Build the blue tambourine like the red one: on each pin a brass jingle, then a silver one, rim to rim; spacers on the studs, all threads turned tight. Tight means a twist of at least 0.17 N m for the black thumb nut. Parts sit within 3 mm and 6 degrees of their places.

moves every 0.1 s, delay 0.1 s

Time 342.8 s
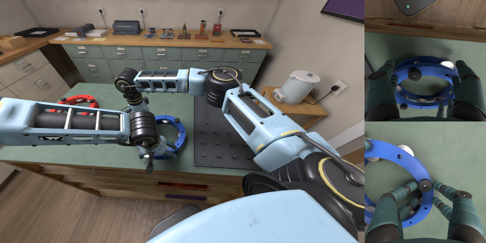C549 R454611345500600500417500556028t518478631i519522631m481522631r481478631e528551327 L475613309500598522400500500112t519566631i519434631m481434631r481566631e415524267 E474549

hold
hold
hold
Rt500504500i500495500m500496500r500504500
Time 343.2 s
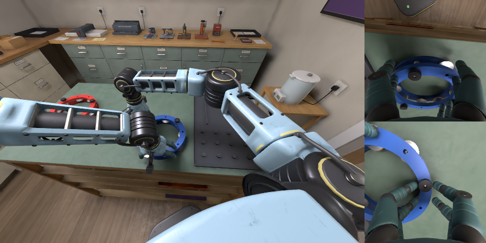C549 R453611346500600500411500546028t518478631i519522631m481522631r481478631e528551327 L475613309500598522400500500112t519566631i519434631m481434631r481566631e415524267 E474549

R501501500500501500500
R501501500500503500500t500504500r500504500
R502500500500508500500t500504500i500501500m500496500r500504500 Lm500517505
R504500498500527500500t500502499i500495498m500497499r500503499
R506500495500549500500t500506498i500488496m500490497r500510497e505496502
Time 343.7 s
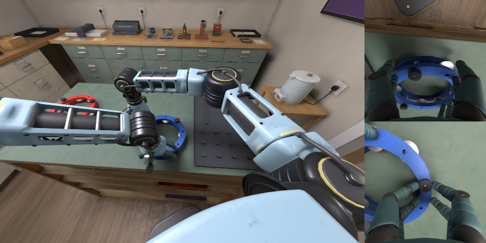C549 R454611346500600500412499548021t518482631i519519631m481518631r481482631e528551327 L475614309500598522400500500112t519566631i519434631m481434631r481566631e415524267 E474549

R507500492500567500500t500510496i500480492m500484493r500516493e508493502 Lm500517506
R506500489500576500500t500511495i500480492m500485493r500515493
R504500488500579500500t501512496i500480492m500488495r500512495
R503500487499580500500m500493497r500507497
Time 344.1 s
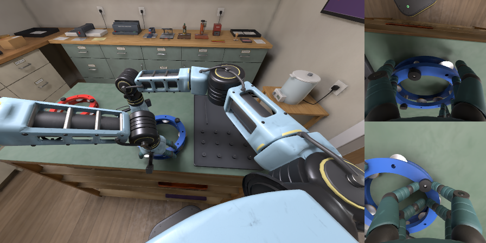C549 R456611343500600501464499593017t518483630i519517630m481506626r481494626e531549328 L475613309500598522400500500112t519566631i519434631m481434632r481566631e415524266 E474549

R500500487499581500500i500480492 Lm500517505r500482505
R497500488500581500500
R494500489500581500500 Lm500517504
R492500490500580500500
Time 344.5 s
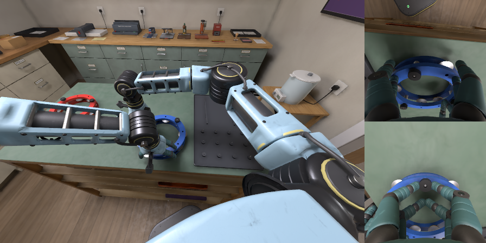C549 R456611340500600500538500592017t519484630i519517631m481506627r481494627e531548328 L475613309500598522400500500112t519566631i519434631m481434632r481566631e415524266 E474549

R490500492500580501500
R489500495500581500500 Lm500517504
R488500497500581500500
R488500500500581500500
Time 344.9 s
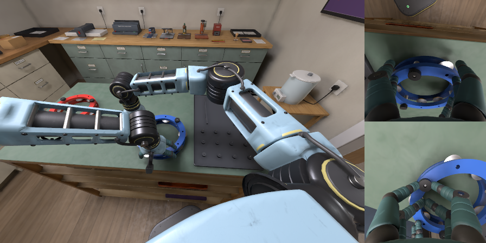C549 R452611337500600500598500521017t519483630i519517631m481506627r481494627e527548327 L475613309500598522400500500112t519566631i519434631m481434631r481566631e415524267 E474549

R488500502500580500500
R489500505501580500500
R490500507501581500500e487496494 Lr500482505
R492500510501581500500e489495494
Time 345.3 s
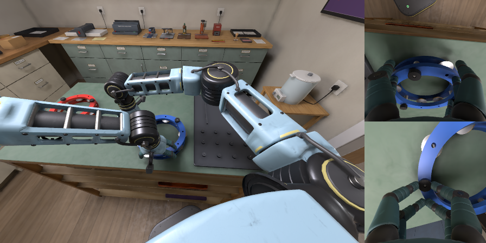C549 R449611338500600500579500439017t519483631i519517630m481506627r481494627e523547325 L475613309500598522400500500112t519566631i519434631m481434631r481566631e415524267 E474549

R495500511500581501500
R497500512500581501500 Lr500483504
R500500512500581500500
R503500512500581500500
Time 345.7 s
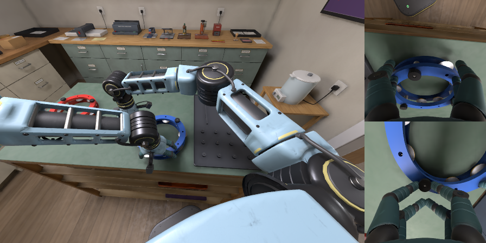C549 R447611341500600500516500401017t519483631i519516630m481506627r481494627e521547324 L475613309500598522400500500112t519566631i519434631m481434631r481566631e415524267 E474549

R505500512500580500500t499513495i501482493 Lm500517505
R508500510500580500500i501482493 Lr500483505
R510500508500580500500i501481492
R511501506500577500500i501481492
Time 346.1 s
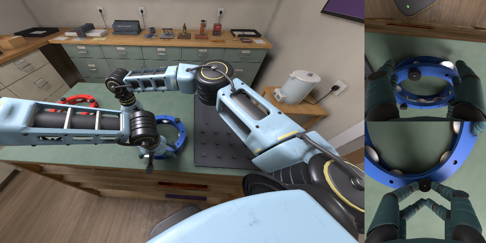C549 R448611345500600500427500431017t518483630i519517631m481506627r481494627e522546324 L475613309500598522400500500112t519566631i519434631m481434631r481566631e415524267 E474549

R508500504500557500500i501481492
R505500502i501481492
R502500501500514500500
hold
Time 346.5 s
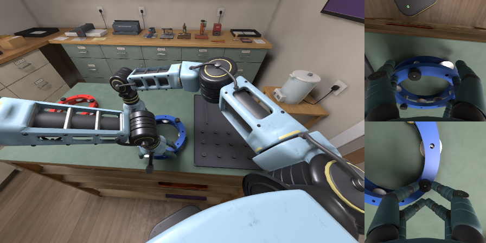C549 R450611346500600500402500481017t518483630i519517631m481506627r481494627e523545325 L475613309500598522400500500112t519566631i519434631m481434631r481566631e415524267 E474549

hold
hold
Rt501510497i501485495m500495498r500505498
R500500500500499500500t500503499i500495498m500498499r500502499
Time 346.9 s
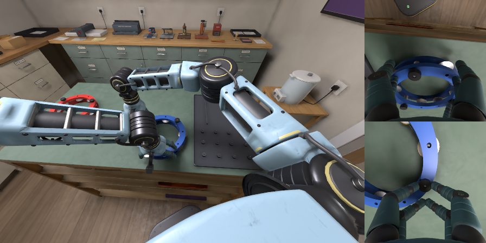C549 R451611346500600500401500485017t518483630i519517631m481506627r481494627e523545325 L475613309500598522400500500112t519566631i519434631m481434631r481566631e415524267 E474549

R500500500500497500500t500499500i500501500m500501500r500499500 Lr500483506
R499500500500492500500t500497500i500503500m500503500r500497500 Lm500516506
R496500498500473500500t500496500i500504500m500504500r500496500
R493500497500451500500
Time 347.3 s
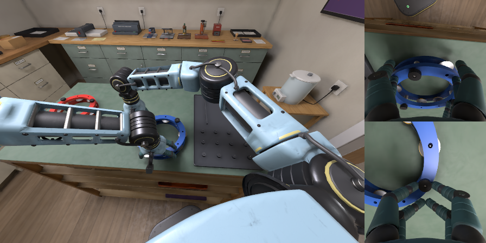C549 R450611346500600500403500477023t518480631i519520631m481509627r481492627e523545325 L475613309500598522400500500112t519566631i519434631m481434632r481566632e415524267 E474549

R491500494500433500500t500499500m500506501r500494501 Lm500516505
R491500492500424500500m500508503r500492503
R492500490500421500500t501500500m500509503r500491503 Lm500516504r500484504
R494500489500420500500m500508503r500492503
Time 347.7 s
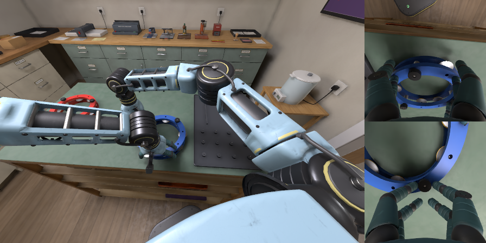C549 R448611344500600500445500417027t518479631i519522631m481516629r481484629e521546324 L475613309500598522400500500112t519566631i519434631m481434632r481566632e415524267 E474549

R497500488500420500500r500494502
R500500488500420500500t500499500
R503501488500420500500
R505500489500420500500m500501500 Lm500516504
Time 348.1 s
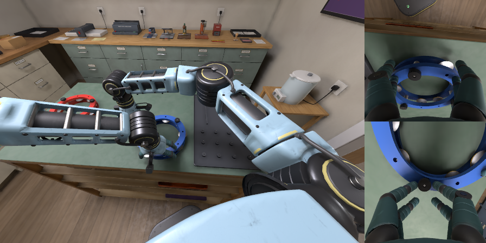C549 R447611341500600500517500401027t519478631i519522631m481521631r481479631e521547324 L475613309500598522400500500112t519566631i519434631m481434631r481566631e415524267 E474549

R508501490500420500500
R510500491500420500500m500501500e511499505
R511500494500420500500e511499505 Lm500515504
R512500496500420500500e512499505
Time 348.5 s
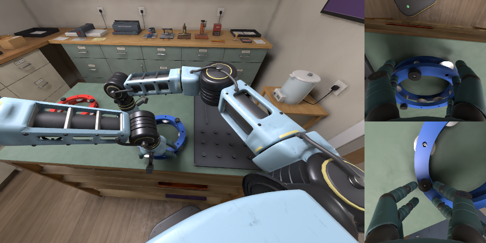C549 R449611338500600500586500448028t519478631i519522631m481521631r481479631e524548326 L475613309500598522400500500112t519566631i519434631m481434631r481566631e415524267 E474549

R513500499500420499500 Lr500484504
R513500501500419499500
R512500504500419500500
R511501506500419500500
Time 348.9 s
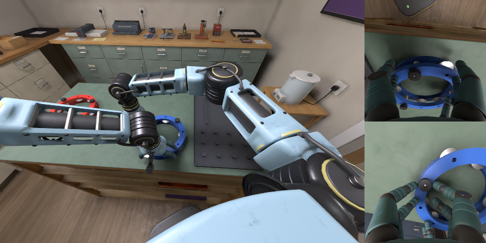C549 R453611337500600500591500542028t519478631i519522631m481522631r481479631e529548327 L475614309500598522400500500112t519566631i519434631m481434631r481566631e415524267 E474549

R509500510500420500500
R507500511500420500500
R504500512500420499500
R502500512500420499500 Lm500515505
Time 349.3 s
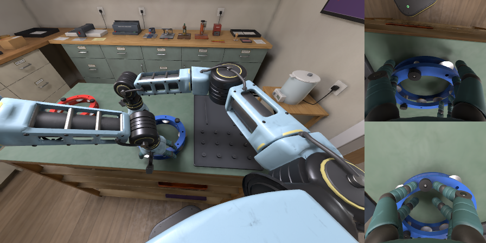C549 R456611340500600500538500593028t519478631i519522631m481522631r481479631e531549328 L475614309500598522400500500112t519566631i519434631m481434631r481566631e415524267 E474549

R499501512500420499500
R497500512500420500500 Lr500485505
R494500511500419500500
R493500510500423500500
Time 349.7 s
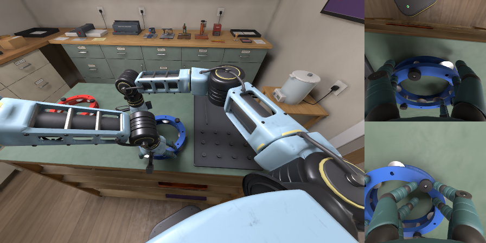C549 R455611344500600500445500583028t519478631i519522631m481522631r481479631e530551328 L475614309500598522400500500112t519566631i519434631m481434631r481566631e415524267 E474549

R494500507500443500500
hold
R499500501500486500500
hold
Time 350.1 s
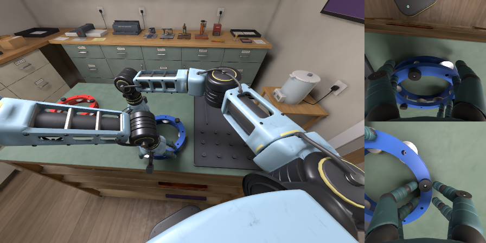C549 R454611346500600500412500548028t519478631i519522631m481522631r481479631e528551327 L475614309500598522400500500112t519566631i519434631m481434631r481566631e415524267 E474549

R500501500
hold
hold
R500500500500501500500t500505500i500495500m500495500r500505500
Rt500510500m500491500
